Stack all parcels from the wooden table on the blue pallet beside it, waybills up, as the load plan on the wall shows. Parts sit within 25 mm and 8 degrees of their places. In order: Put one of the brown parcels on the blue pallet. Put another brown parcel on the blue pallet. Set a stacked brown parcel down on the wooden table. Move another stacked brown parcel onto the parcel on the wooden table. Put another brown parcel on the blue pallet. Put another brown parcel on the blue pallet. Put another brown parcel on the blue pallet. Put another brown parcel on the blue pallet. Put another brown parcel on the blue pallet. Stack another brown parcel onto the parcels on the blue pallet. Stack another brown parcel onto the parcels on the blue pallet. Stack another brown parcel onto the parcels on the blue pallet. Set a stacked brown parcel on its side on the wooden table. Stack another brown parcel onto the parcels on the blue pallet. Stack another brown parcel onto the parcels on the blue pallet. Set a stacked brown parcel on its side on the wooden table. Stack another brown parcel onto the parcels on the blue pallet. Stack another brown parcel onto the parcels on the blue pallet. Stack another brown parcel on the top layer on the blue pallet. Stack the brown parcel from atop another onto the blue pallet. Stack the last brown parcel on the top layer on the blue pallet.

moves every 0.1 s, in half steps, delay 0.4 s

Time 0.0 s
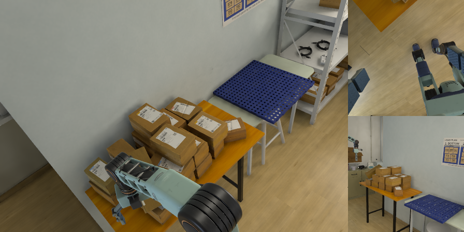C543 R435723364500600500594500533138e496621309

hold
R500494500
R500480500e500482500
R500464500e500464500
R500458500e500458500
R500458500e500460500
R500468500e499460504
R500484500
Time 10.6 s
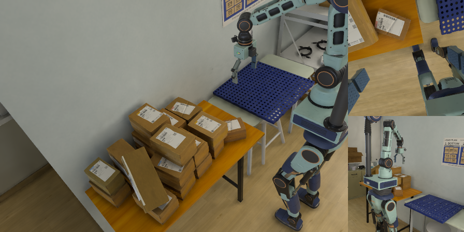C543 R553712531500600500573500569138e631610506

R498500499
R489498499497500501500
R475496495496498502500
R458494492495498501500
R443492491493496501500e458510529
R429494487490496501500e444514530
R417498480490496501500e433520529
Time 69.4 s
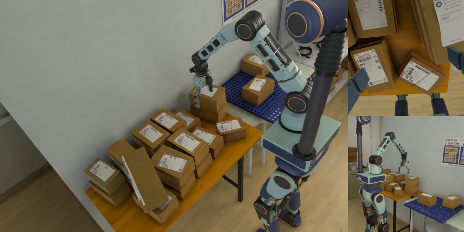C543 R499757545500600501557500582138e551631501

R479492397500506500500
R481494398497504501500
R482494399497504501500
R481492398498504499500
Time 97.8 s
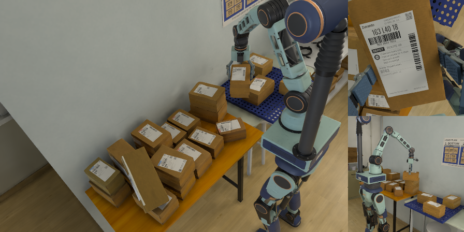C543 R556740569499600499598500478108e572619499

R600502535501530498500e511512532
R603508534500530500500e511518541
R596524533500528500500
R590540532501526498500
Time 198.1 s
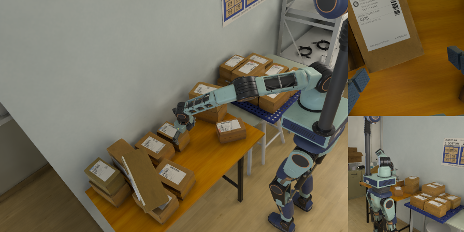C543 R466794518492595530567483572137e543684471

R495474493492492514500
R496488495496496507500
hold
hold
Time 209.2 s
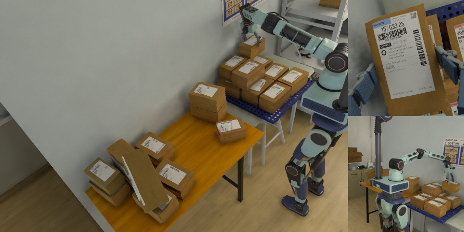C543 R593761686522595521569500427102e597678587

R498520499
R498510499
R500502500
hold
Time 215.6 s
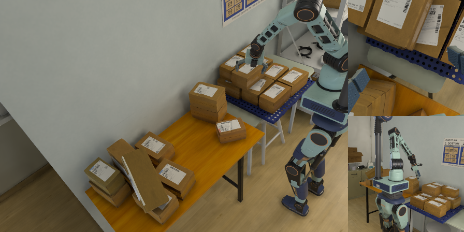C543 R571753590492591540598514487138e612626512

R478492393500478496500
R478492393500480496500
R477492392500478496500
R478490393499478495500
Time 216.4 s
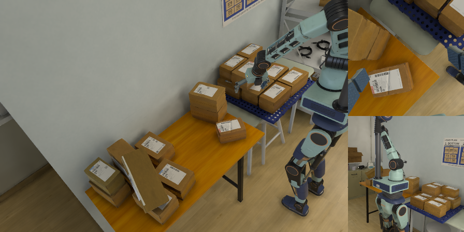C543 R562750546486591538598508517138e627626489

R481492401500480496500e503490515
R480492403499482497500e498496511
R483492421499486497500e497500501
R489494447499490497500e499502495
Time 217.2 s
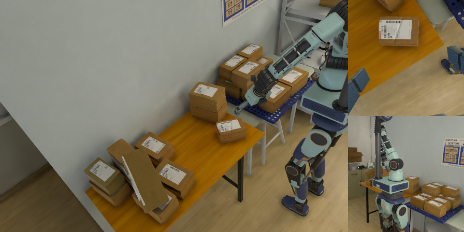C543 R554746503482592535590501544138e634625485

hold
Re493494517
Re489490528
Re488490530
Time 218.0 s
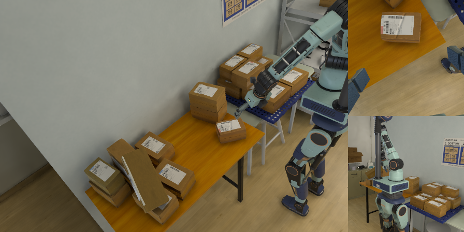C543 R553746501481592534589501545138e632624488

B500501500
B500503500
B500506500
B500509500
B500511500
B500512500
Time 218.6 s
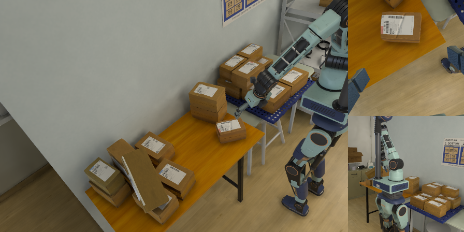C543 R553746501481592534589502545138e631623489

B500514500
B500517500
B500519500
B500521499
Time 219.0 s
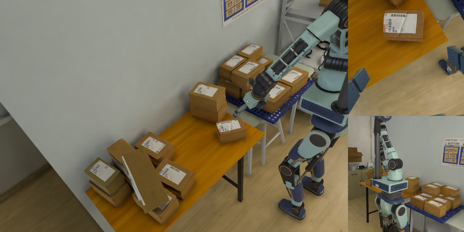C543 R550746498481592534589502545138e629623487

B500523499
B500525500
B500526500
B500528500
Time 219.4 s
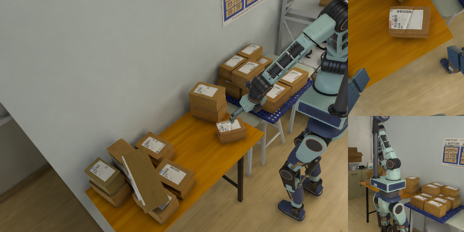C543 R545746493481592534589502545138e623623482

B500530500
B500532500
B500533499
B500533499
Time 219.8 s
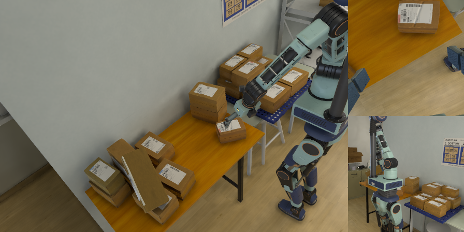C543 R537746486481592534589502545138e616623475

B500535500
B500535500
B500537500
B500538500
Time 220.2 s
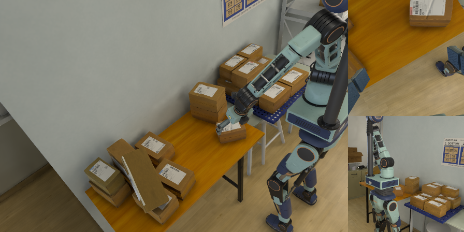C543 R527746477481592534589502545137e605623465

B500539500
B500539499
B500539499
B500539500
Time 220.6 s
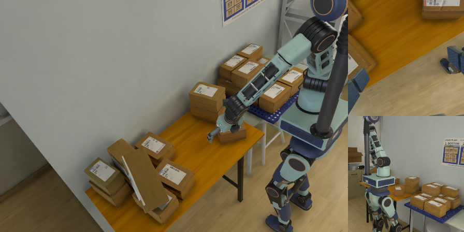C543 R516746466481592534589502545138e594623455

B500540500
B500540500
B500540499
B500539499
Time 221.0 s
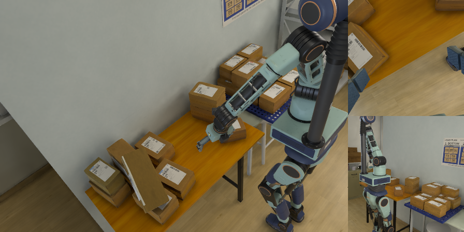C543 R503746455481592534589502545138e581623443

B500539500
B500539500
B500538500
B500536499
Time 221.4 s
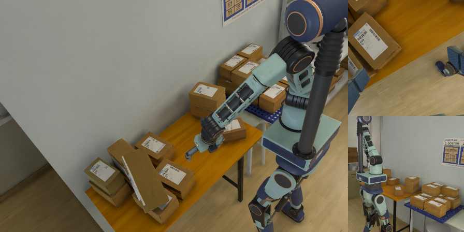C543 R489746441482592534590501545138e565623428

B500537499
B500535500
B500534500
B500533500
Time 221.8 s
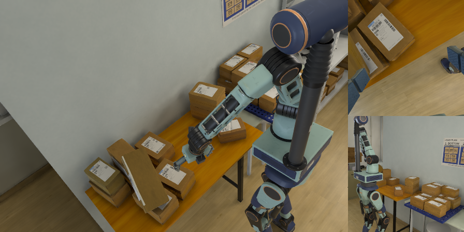C543 R478746431482592534590501545137e556623419

B500532500
B500530500
B500528499
B500526499
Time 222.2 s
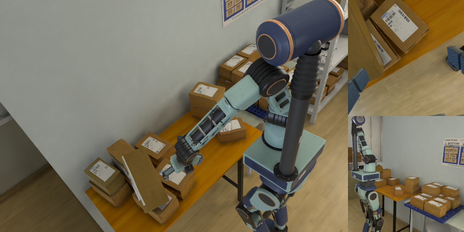C543 R466746420482592534590501544138e544623408

B500525500
B500524500
B500521500
B500519500
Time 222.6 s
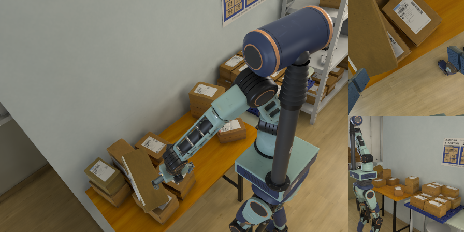C543 R456746411482592534590501544138e535623399

B500517500
B500515500
B500513500
B500510500
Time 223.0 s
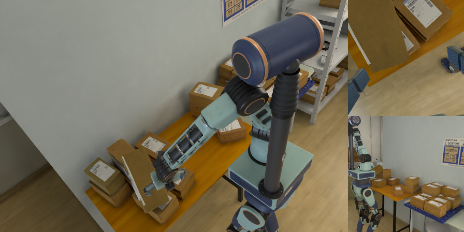C543 R449746404482592534590501544138e527623392

B500509500
B500506500
B500504500
hold
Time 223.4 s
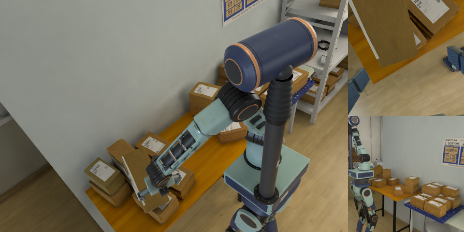C543 R444746400482592534590501544138e522623388

hold
hold
R496502507495498497497
R489506515487498495500
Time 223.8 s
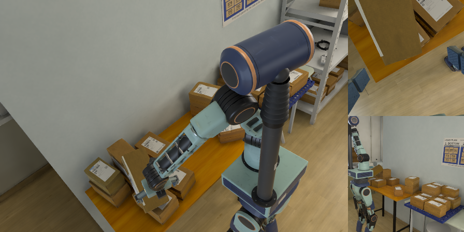C543 R442746398482592534590501544138e520623386

R483510527477496492500
R479512534469494490500
R475512536466494490500
R475512536465494489500
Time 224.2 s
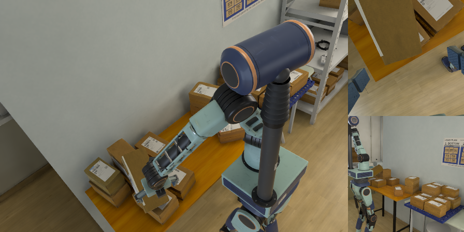C543 R441746399483593532589501545137e519623387

R477512537466494488500
R476514539466494488500
R475514536465494489500
R475514536465494489500
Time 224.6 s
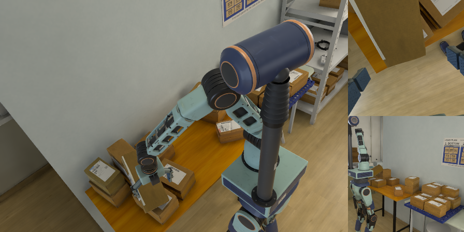C543 R436749406489599510588505548134e511622399

R475522536473494491500
R478534531482496495500
R479540525490498497500
R482540520496500500500
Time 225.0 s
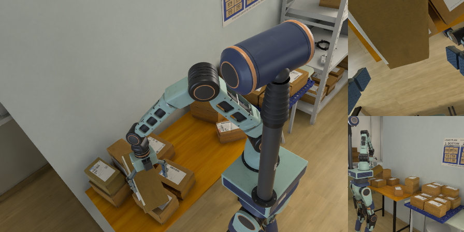C543 R431752414498599483586510550135e500625414

R486538517
R487534515
R487532515
R489528512
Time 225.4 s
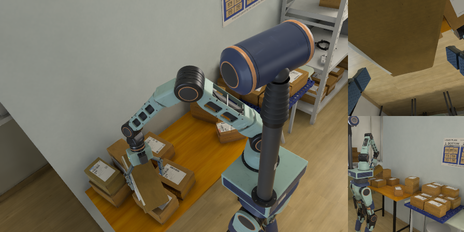C543 R426759420503596472585512551134e489633424

R493516508
hold
hold
R500500500502500501479
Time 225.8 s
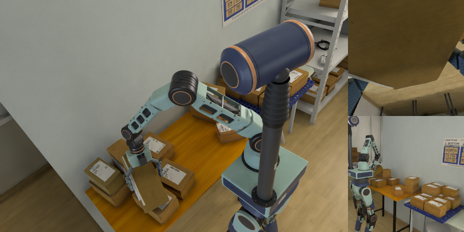C543 R423767424503596471585513550135e483640428

hold
R501500498500500500500
hold
hold
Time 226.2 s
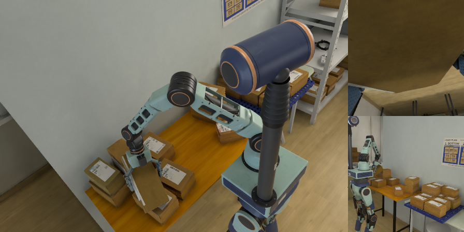C543 R422768424503596471585513550134e482640428

R500500500
R500500500500500500496
hold
hold
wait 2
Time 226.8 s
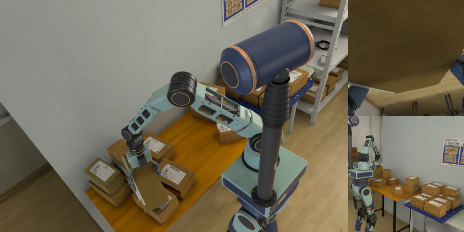C543 R422768424502596472585513550116e483640428

R500500500500500500492
hold
hold
hold
hold
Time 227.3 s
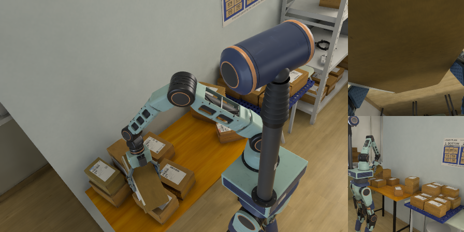C543 R422768424502596472585513551116e483640428

R500500500500500500504
hold
hold
hold
hold
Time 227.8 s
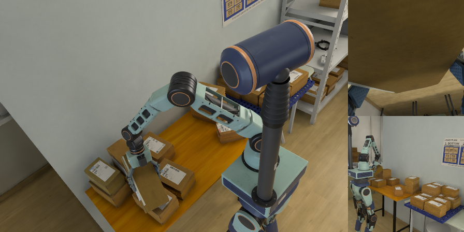C543 R423768424502596472585513550115e483640428

R500482500
R502464505
R508454527504494505500
R518450554508488511500
R528458577510484515500
R531468591513482519500
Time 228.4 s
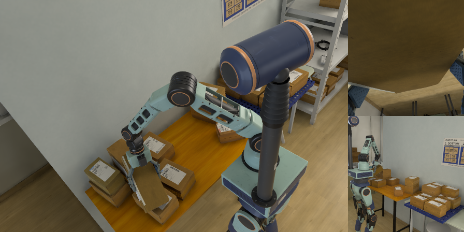C543 R423767424503596472585513550115e483639428

R534474599514480520500
R534474602516478520500
R534476602516478520500
R534478602516478520500e547476526
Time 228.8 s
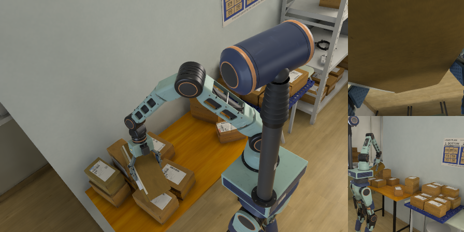C543 R426757434497597476580516558115e491631430

R534478599515478522500e544480527
R533476601515478522500e548482534
R534476602518478521500
R533478601518478521500
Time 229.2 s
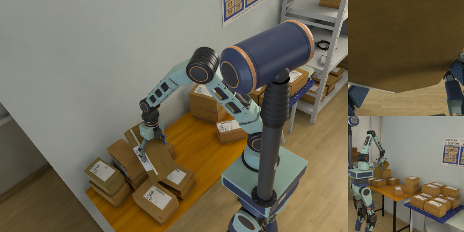C543 R433752457484598486566521572115e503624437

R534478599515478522500
R534476602515478522500
R534476602517478523500
R534476599517476523500
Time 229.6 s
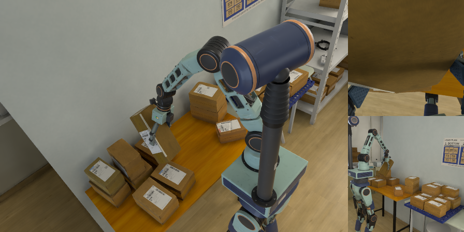C543 R441747479470595493549522584115e513620444

R534476599515476522500
R535478600515478522500
R535478598515480522500
R533478597516480520500
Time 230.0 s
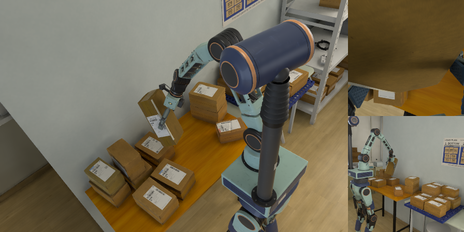C543 R449742503453588498528517594115e526620457

R532478594514480520500
R530480586513482519500
R525484569510486515500
R516490546508492511500
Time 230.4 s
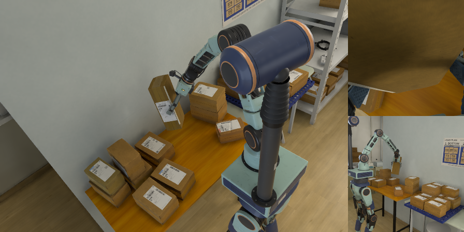C543 R456737523441581498511511599115e532623467

R506494522
R502496505502500501500
hold
hold
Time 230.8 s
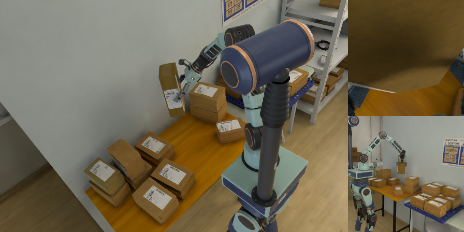C543 R462733541431572496496502600115e538630479

R500518500
R500538500e493516517
R500554500
R502564501
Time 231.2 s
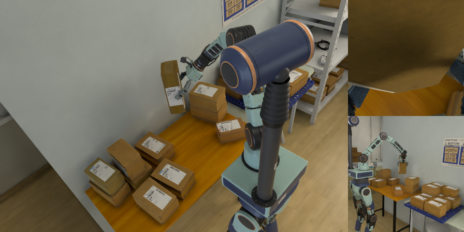C543 R463732544430571496494500600115e539632480

R503570499
R503572499500500500500
R501572498
R500574500
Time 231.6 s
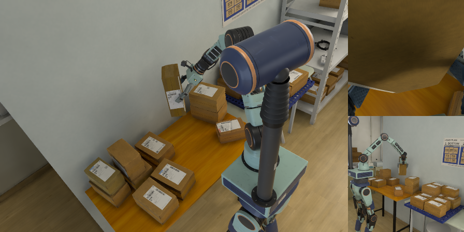C543 R463740544430571496494500600115e538635484

R500572500
R502572501
R500570500
R500570500e495550529
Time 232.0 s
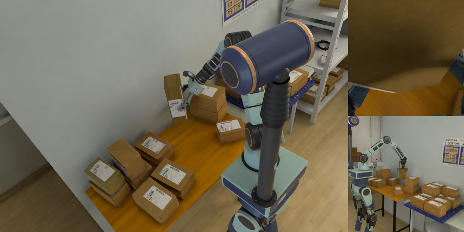C543 R463756544430571496494500600115e539643492

R503570499
R503568499
R501556498
R500540500
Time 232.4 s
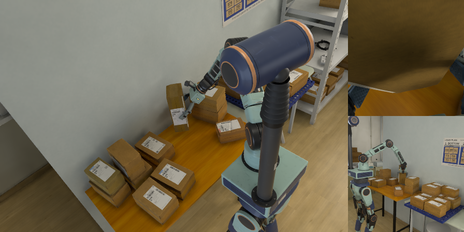C543 R463773544429571496494500600115e539654500

R502528501
R502522501
R502514501
hold
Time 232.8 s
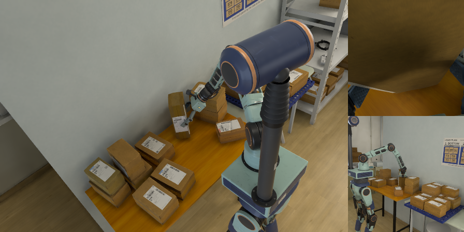C543 R463788544429571496494500600115e539665505

hold
R499502502500500500500
hold
hold
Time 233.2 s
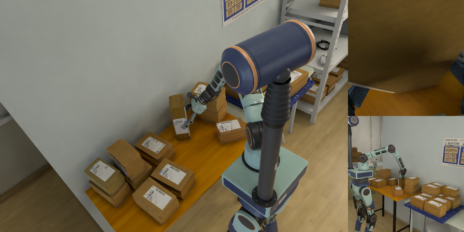C543 R463791544429570495494500600115e539669507

hold
hold
R500500500
hold
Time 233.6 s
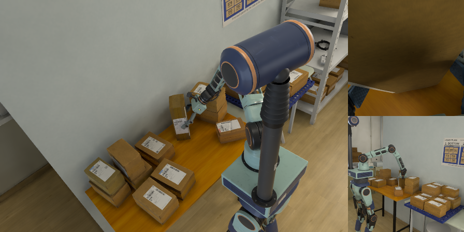C543 R463791545429570495494500600115e540669507

hold
hold
R500500500500500500517
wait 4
R507490499501500498500
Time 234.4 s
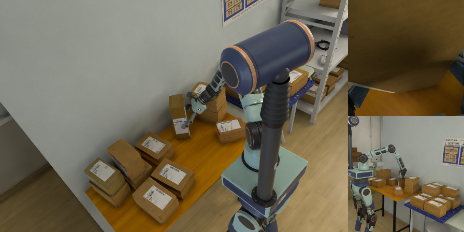C543 R463791545429570495494500600117e540669507

R515476497502500497500
R522458498
R525444500
R524438502
